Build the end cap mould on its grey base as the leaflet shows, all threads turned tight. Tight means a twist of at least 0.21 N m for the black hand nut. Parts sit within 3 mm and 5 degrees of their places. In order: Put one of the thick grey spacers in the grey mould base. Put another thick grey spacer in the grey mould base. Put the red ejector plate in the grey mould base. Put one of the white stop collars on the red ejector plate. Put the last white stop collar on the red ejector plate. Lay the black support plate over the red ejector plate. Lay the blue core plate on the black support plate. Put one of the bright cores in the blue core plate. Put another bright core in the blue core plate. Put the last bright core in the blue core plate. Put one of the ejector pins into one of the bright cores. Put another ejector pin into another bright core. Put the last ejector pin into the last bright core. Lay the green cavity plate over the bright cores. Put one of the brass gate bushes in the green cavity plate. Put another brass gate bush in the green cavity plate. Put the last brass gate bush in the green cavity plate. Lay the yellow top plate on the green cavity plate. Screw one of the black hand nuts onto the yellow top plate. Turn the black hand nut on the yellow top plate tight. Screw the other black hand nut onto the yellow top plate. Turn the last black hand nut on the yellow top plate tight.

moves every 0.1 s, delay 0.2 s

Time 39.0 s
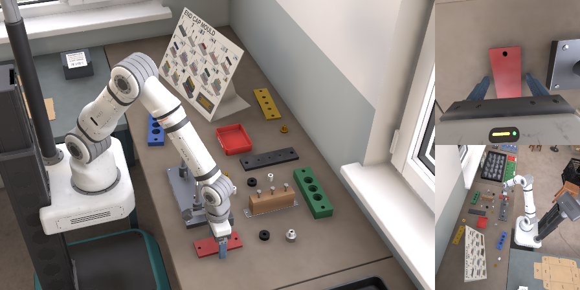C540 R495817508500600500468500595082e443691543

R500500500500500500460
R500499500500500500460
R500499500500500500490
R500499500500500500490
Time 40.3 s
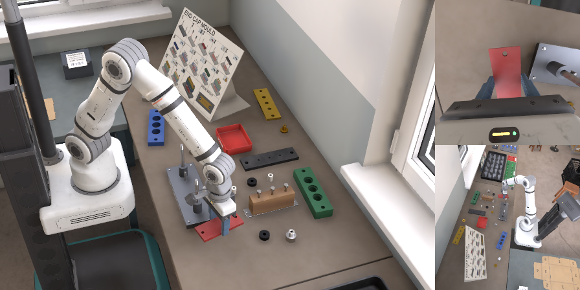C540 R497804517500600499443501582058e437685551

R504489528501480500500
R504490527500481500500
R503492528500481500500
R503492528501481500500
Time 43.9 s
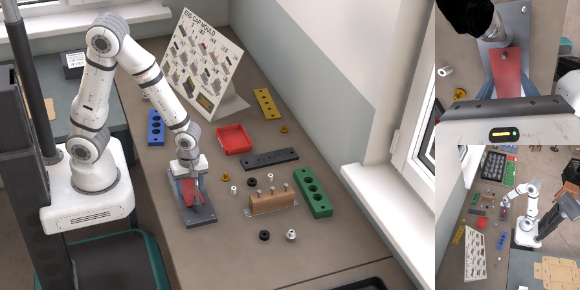C540 R473813559500600499405500468058e423676569

hold
hold
hold
R500498501
R501488501
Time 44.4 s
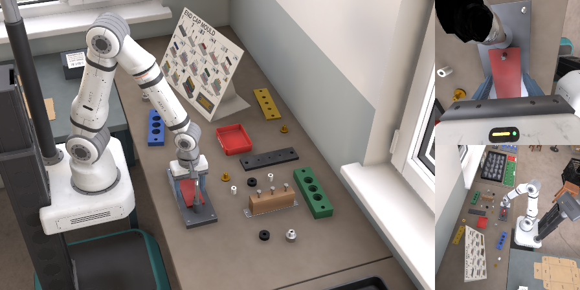C540 R473813558500600499405500468071e423676569

R504477501502500500471
R517469503504500501500
R532468505506500502500
R545479506508500503500
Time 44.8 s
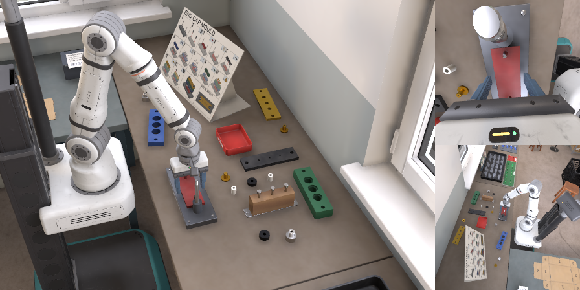C540 R474808559500600500405500468071e419675570

R552491507509500503500
R555502507508500503500
R552508507507500503500
R538514505506500502500
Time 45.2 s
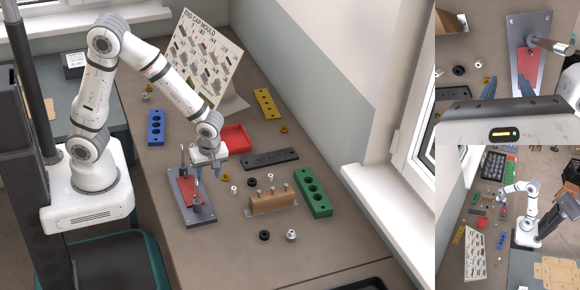C540 R491799561497599511405500468042e427678569

R523517503504501501500
R509512501502501500500
R503505500501500499500
hold
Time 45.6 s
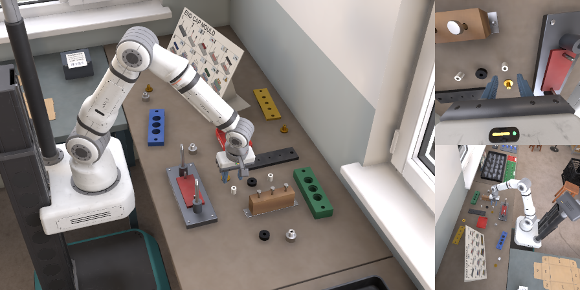C540 R508804563493598519405499468042e443685566

hold
R500506500
R499514500
R499520500
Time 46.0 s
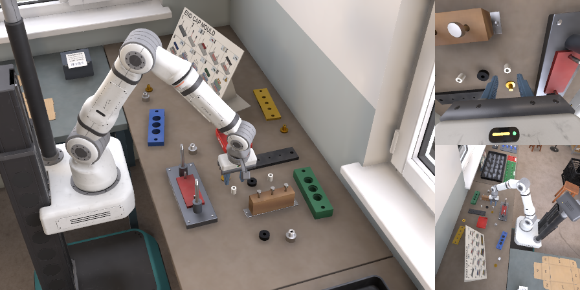C540 R509805563493598520405500468042e445686566

R499521500
R500518499
R500514499
R500507500
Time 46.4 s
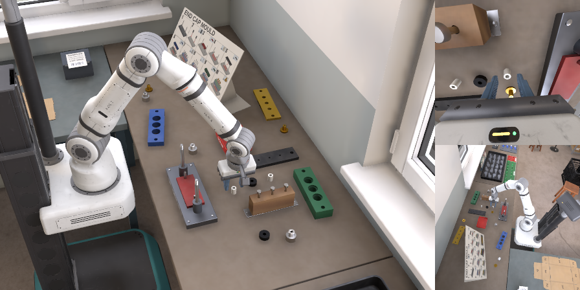C540 R508812563493598520405500468042e449689565

hold
R500500500
hold
R500500500500500500460
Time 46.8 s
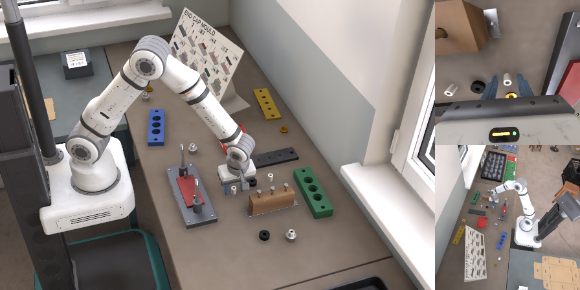C540 R508816563493598520405500468042e451690564

hold
hold
hold
hold
hold
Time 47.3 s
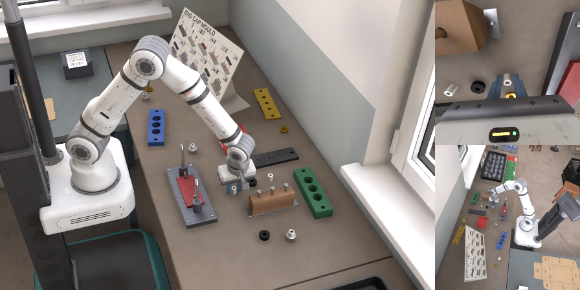C540 R508816563493598520405500468021e451690564

R500498500
R499490500
R496480501
R486470503
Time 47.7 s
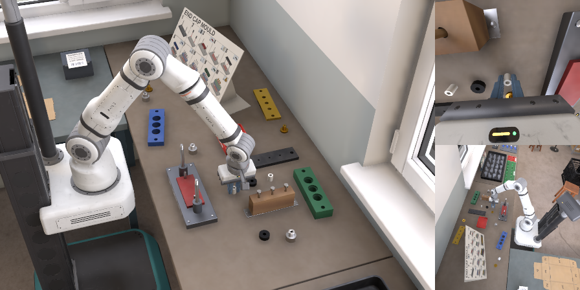C540 R508816563493598520405500468016e451690564

R475465506
R465468509
R458475511
R454481511
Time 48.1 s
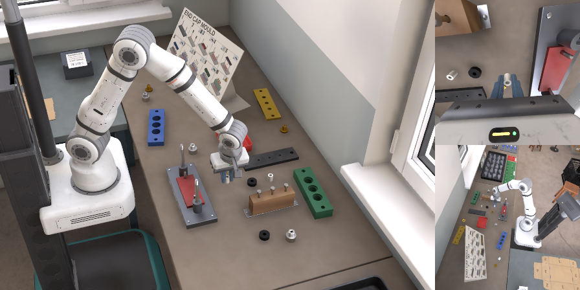C540 R501803565494598520405500468016e440684566

R452484512
R452488512
R455493511
R466503508
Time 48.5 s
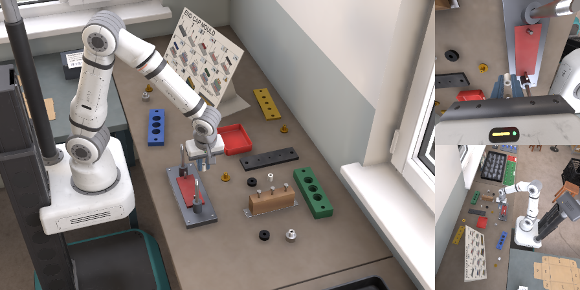C540 R481795570494598520405501468016e421676570

R479510506
R491509503
hold
hold
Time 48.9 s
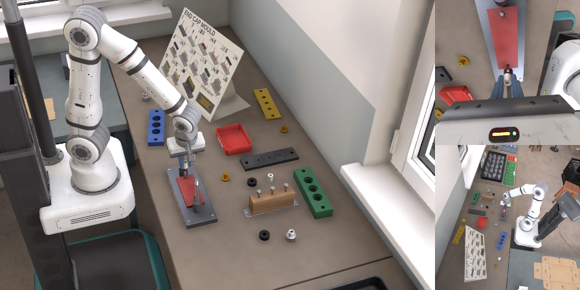C540 R469797573493598520405500468016e409673573

hold
R500505500
R501510500
R501512500
R500511499
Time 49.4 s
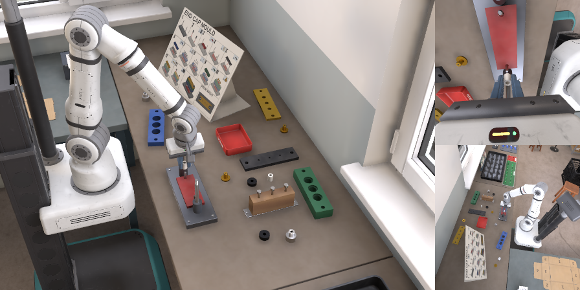C540 R468798573494598520405500468016e410673573

R500513499
R500517500
R500518500499500500500
R500514500
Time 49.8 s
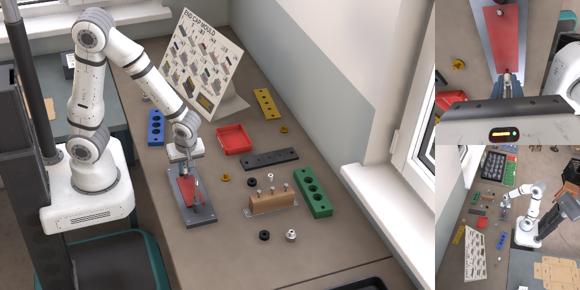C540 R469803573494598520405500468016e415674572

R500507500
hold
hold
R500500500500500500514
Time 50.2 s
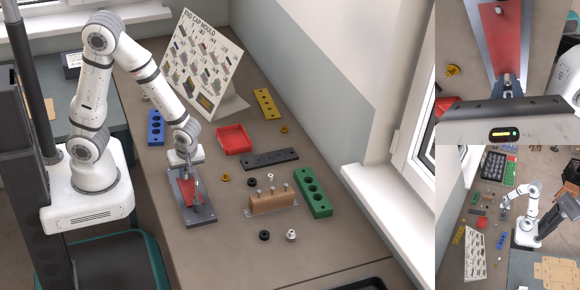C540 R469809573494598519405500468016e420675571

hold
hold
hold
R500494500
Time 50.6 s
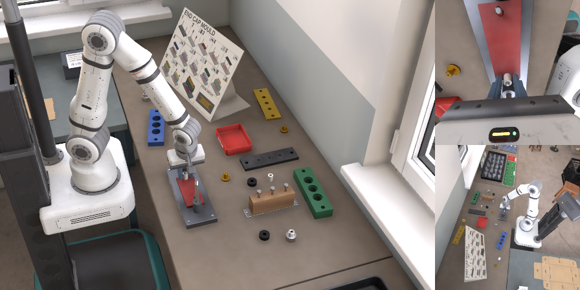C540 R469809573494598519405500468029e420675571

R500484500
R504475500500496500512
R513472501500489500500
R522477502500483500500
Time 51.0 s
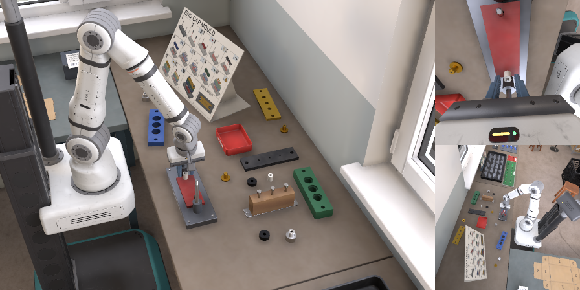C540 R469805573494598519405500468034e417675571

R528486503500481500500
R530493503501481500500
R531498502501482500500
R529501502500482500500
